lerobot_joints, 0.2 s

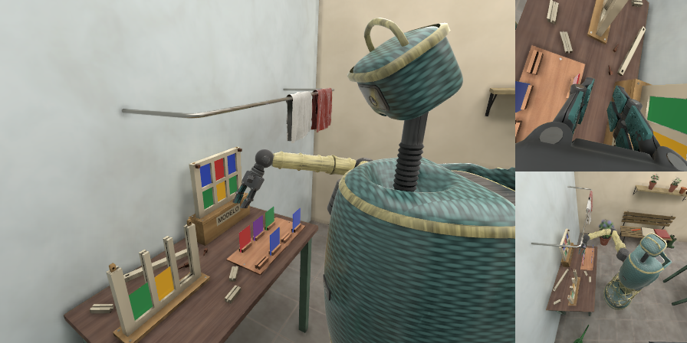R joints 106 120 82 127 95 69 -50, 439 -623 239, 49 19 -85, 75 -59 30, 35. Torso joints 645. Base. Camera 356 521 801, 0 -94 -34, -100 1 -3
{"j1.pos": 106.3, "j2.pos": 120.1, "j3.pos": 82.2, "j4.pos": 126.9, "j5.pos": 95.3, "j6.pos": 68.8, "j7.pos": -50.0, "grip.pos": 31, "t1.pos": 645.3, "forward.pos": 0.0, "left.pos": 0.0, "turn_left.pos": 0.0}

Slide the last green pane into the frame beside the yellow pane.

{"j1.pos": 105.1, "j2.pos": 122.7, "j3.pos": 82.0, "j4.pos": 121.8, "j5.pos": 101.8, "j6.pos": 71.5, "j7.pos": -58.1, "grip.pos": 31, "t1.pos": 644.3, "forward.pos": -0.1, "left.pos": 0.0, "turn_left.pos": 0.0}
